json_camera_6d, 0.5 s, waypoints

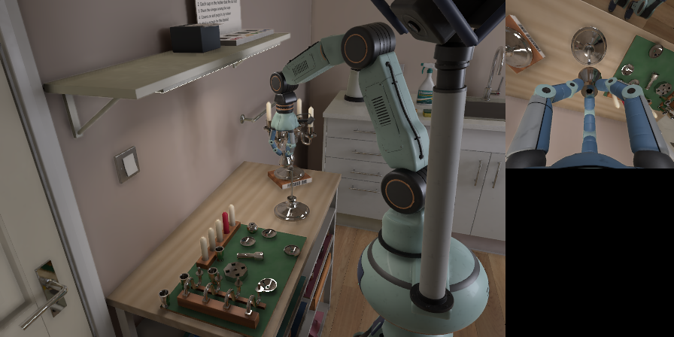R 117 -61 1312, 5 90 42, -55 38 -75, 21, tips 0 -19 146, 16 9 146, -16 9 146. Base. Camera 775, -4 -90 -43
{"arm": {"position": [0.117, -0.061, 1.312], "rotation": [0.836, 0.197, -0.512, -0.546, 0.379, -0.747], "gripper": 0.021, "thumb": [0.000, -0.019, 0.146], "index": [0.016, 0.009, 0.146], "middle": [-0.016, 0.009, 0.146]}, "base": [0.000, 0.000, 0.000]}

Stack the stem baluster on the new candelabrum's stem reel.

{"arm": {"position": [0.139, -0.062, 1.310], "rotation": [0.837, 0.197, -0.511, -0.545, 0.384, -0.745], "gripper": 0.007, "thumb": [0.000, -0.002, 0.139], "index": [-0.003, -0.002, 0.134], "middle": [0.003, -0.003, 0.134]}, "base": [0.000, 0.000, 0.000]}
